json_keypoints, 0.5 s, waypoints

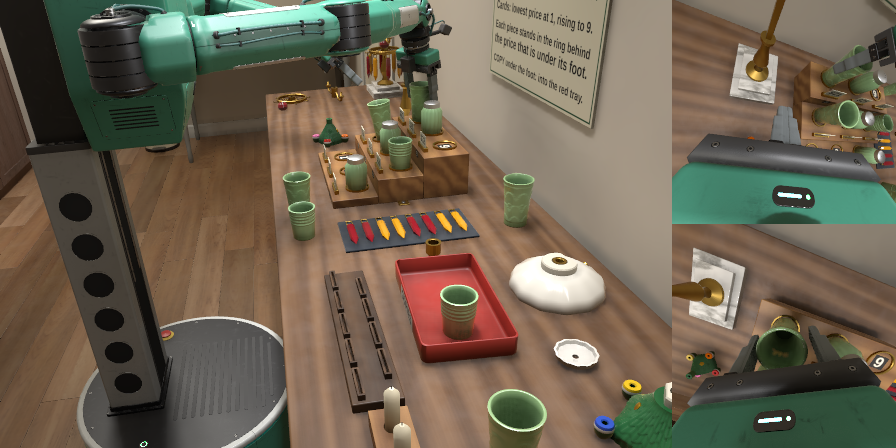R 702 194 929, 15 9 -98, 48 -87 -1, 71. L 560 358 944, 66 -26 -70, -9 -96 27, 0. Base. Camera 295 -1222 1313, 10 89 -46, 99 -14 -6
{"right": {"points": [683.7, 182.1, 1047.1, 680.0, 233.2, 929.5, 724.0, 153.8, 928.6]}, "left": {"points": [480.5, 388.3, 1028.4, 559.2, 348.0, 946.7, 560.9, 367.2, 941.3]}, "base": [0.0, 0.0, 0.000]}

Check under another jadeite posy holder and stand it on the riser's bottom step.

{"right": {"points": [684.6, 181.8, 1075.8, 678.5, 235.6, 958.3, 725.5, 151.1, 956.9]}, "left": {"points": [480.6, 387.7, 1028.5, 559.3, 347.0, 946.9, 561.1, 367.1, 941.3]}, "base": [0.1, 0.9, 0.001]}
